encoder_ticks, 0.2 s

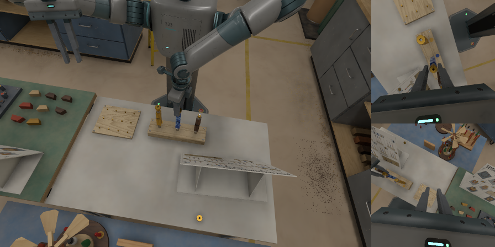R joints 125 57 -79 109 -71 101 38, 534 -302 1289, 37 13 -92, 34 -94 0, 25. L joints 136 13 -132 115 -51 52 148, 495 55 1038, 0 0 -100, -97 23 0, 33. Torso joints 683. Base. Camera 998 110 1756, -52 -2 -85, -15 99 7
3465,2693,1146,3293,1235,3199,2480,25,3601,2193,541,3362,1463,2638,3728,33,683,0,0,2048

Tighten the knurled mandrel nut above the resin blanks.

3464,2693,1146,3293,1234,3198,2480,25,3556,2229,603,3361,1404,2696,3467,1,683,0,0,2048
